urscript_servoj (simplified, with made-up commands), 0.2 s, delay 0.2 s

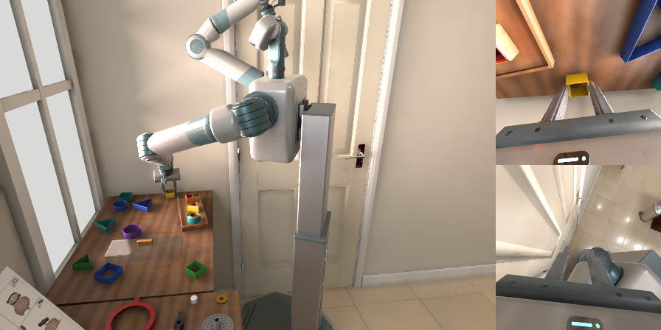R joints 114 -14 12 126 14 97 -16, 108 -315 735, -32 -26 -91, -63 77 0, 41. L joints 72 1 -113 64 -105 36 -164, 678 -138 32, 23 -37 -90, 85 53 0, 46. Torso joints 917. Base. Camera -245 1166 807, 31 -87 -38, -94 -33 -2
right: servoj([1.9963, -0.2384, 0.2164, 2.1953, 0.2528, 1.6953, -0.2770])
right: rq_move(172)
left: servoj([1.2629, 0.0247, -1.9742, 1.1236, -1.8373, 0.6332, -2.8664])
left: rq_move(164)
set_torso([0.917])
set_base([0.000, 0.000, 0.0000])

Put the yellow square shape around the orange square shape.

right: servoj([1.9977, -0.2386, 0.2160, 2.1951, 0.2522, 1.6945, -0.2775])
left: servoj([1.3804, 0.1314, -1.9779, 1.4844, -2.0157, 0.7409, -2.5353])
left: rq_move(170)
set_base([0.000, 0.000, -0.0004])
